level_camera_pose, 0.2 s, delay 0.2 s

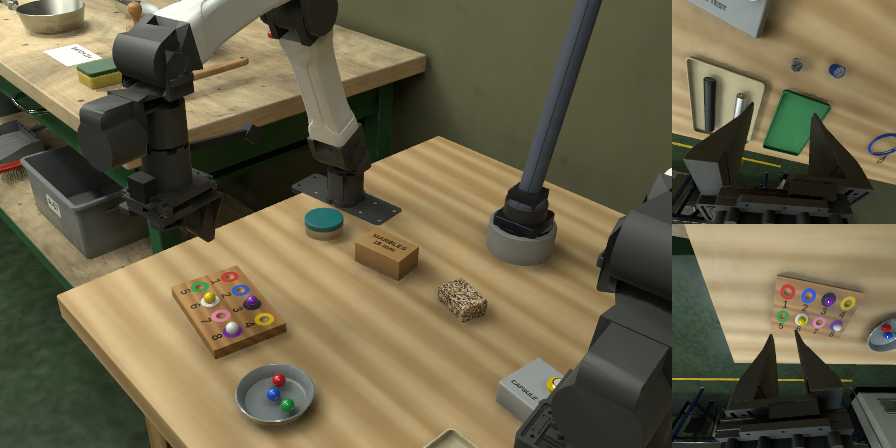R -176 494 771, -2 100 -1, 81 1 -59, 28. L 245 488 394, 0 100 3, 76 2 -65, 75. Camera 599, 0 53 85, 100 0 0
R456623443498600499581501441028 L561622348500600503576502435075

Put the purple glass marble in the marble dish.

R469630436492598485589500455028
